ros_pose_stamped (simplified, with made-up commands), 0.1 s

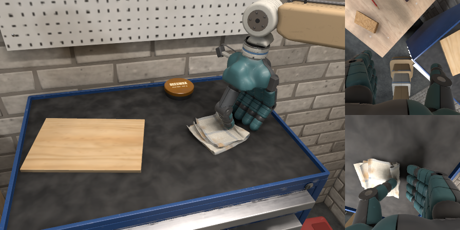R 370 -623 988, 2 4 -100, -42 -91 -4, 27, tips 0 -30 180, 43 23 184, 14 23 184, -14 23 184, -43 23 184. L 654 -25 1133, 0 0 -100, 0 -100 0, 156, tips 0 97 180, 43 -93 183, 14 -93 183, -14 -93 183, -43 -93 183. Camera 230 3 1456, 38 -70 -61, -86 -50 4
right_pose: {position: {x: 0.3700, y: -0.6232, z: 0.9877}, orientation: {x: -0.976, y: 0.215, z: -0.007, w: 0.021}}
right_gripper: {position: 0.0268}
right_thumb: {thumb_x: 0.0000, thumb_y: -0.0299, thumb_z: 0.1802}
right_index: {index_x: 0.0427, index_y: 0.0228, index_z: 0.1836}
right_middle: {middle_x: 0.0142, middle_y: 0.0228, middle_z: 0.1836}
right_ring: {ring_x: -0.0142, ring_y: 0.0228, ring_z: 0.1836}
right_little: {little_x: -0.0427, little_y: 0.0228, little_z: 0.1836}
left_pose: {position: {x: 0.6535, y: -0.0246, z: 1.1334}, orientation: {x: -1.000, y: -0.002, z: 0.001, w: 0.001}}
left_gripper: {position: 0.1564}
left_thumb: {thumb_x: 0.0000, thumb_y: 0.0966, thumb_z: 0.1802}
left_index: {index_x: 0.0427, index_y: -0.0934, index_z: 0.1834}
left_middle: {middle_x: 0.0142, middle_y: -0.0934, middle_z: 0.1834}
left_ring: {ring_x: -0.0142, ring_y: -0.0934, ring_z: 0.1834}
left_little: {little_x: -0.0427, little_y: -0.0934, little_z: 0.1834}

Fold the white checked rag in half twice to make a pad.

right_pose: {position: {x: 0.3697, y: -0.6231, z: 0.9853}, orientation: {x: -0.976, y: 0.216, z: -0.006, w: 0.021}}
right_gripper: {position: 0.0231}
right_thumb: {thumb_x: 0.0000, thumb_y: -0.0266, thumb_z: 0.1802}
right_index: {index_x: 0.0427, index_y: 0.0230, index_z: 0.1836}
right_middle: {middle_x: 0.0142, middle_y: 0.0236, middle_z: 0.1834}
right_ring: {ring_x: -0.0142, ring_y: 0.0228, ring_z: 0.1833}
right_little: {little_x: -0.0427, little_y: 0.0230, little_z: 0.1836}
left_pose: {position: {x: 0.6537, y: -0.0247, z: 1.1334}, orientation: {x: -1.000, y: -0.002, z: 0.001, w: 0.001}}
